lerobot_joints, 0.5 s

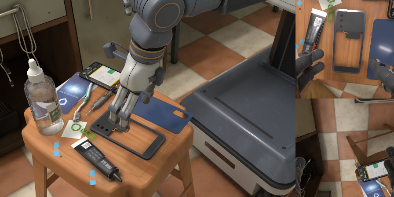R joints 20 94 16 0 -94 -110, 459 -320 636, 0 0 -100, 0 100 0, 126, tips 0 -75 146, 12 74 147, -12 74 147. L joints -11 87 167 8 -80 29, 651 16 580, 10 -16 -98, -95 -32 -5, 72, tips 0 48 146, 12 -41 147, -12 -41 147. Torso joints 339. Camera 926 408 1053, -46 -58 -68, -78 63 0
{"right_j1.pos": 20.1, "right_j2.pos": 94.2, "right_j3.pos": 15.9, "right_j4.pos": -0.1, "right_j5.pos": -94.3, "right_j6.pos": -110.0, "right_grip.pos": 100, "right_thumb_x.pos": 0.0, "right_thumb_y.pos": -74.9, "right_thumb_z.pos": 145.6, "right_index_x.pos": 11.5, "right_index_y.pos": 73.6, "right_index_z.pos": 146.7, "right_middle_x.pos": -11.5, "right_middle_y.pos": 73.6, "right_middle_z.pos": 146.7, "left_j1.pos": -11.4, "left_j2.pos": 87.3, "left_j3.pos": 167.5, "left_j4.pos": 7.8, "left_j5.pos": -79.8, "left_j6.pos": 28.9, "left_grip.pos": 57, "left_thumb_x.pos": 0.0, "left_thumb_y.pos": 47.7, "left_thumb_z.pos": 146.0, "left_index_x.pos": 11.5, "left_index_y.pos": -41.5, "left_index_z.pos": 146.7, "left_middle_x.pos": -11.5, "left_middle_y.pos": -41.5, "left_middle_z.pos": 146.7, "t1.pos": 339.1}

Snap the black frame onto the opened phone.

{"right_j1.pos": 20.1, "right_j2.pos": 94.2, "right_j3.pos": 16.0, "right_j4.pos": 0.0, "right_j5.pos": -94.3, "right_j6.pos": -110.1, "right_grip.pos": 100, "right_thumb_x.pos": 0.0, "right_thumb_y.pos": -74.9, "right_thumb_z.pos": 145.6, "right_index_x.pos": 11.5, "right_index_y.pos": 73.6, "right_index_z.pos": 146.8, "right_middle_x.pos": -11.5, "right_middle_y.pos": 73.6, "right_middle_z.pos": 146.8, "left_j1.pos": -16.4, "left_j2.pos": 84.9, "left_j3.pos": 214.9, "left_j4.pos": -0.2, "left_j5.pos": -85.2, "left_j6.pos": 34.1, "left_grip.pos": 48, "left_thumb_x.pos": 0.0, "left_thumb_y.pos": 41.3, "left_thumb_z.pos": 145.9, "left_index_x.pos": 11.5, "left_index_y.pos": -40.8, "left_index_z.pos": 146.7, "left_middle_x.pos": -11.5, "left_middle_y.pos": -40.8, "left_middle_z.pos": 146.7, "t1.pos": 339.1}
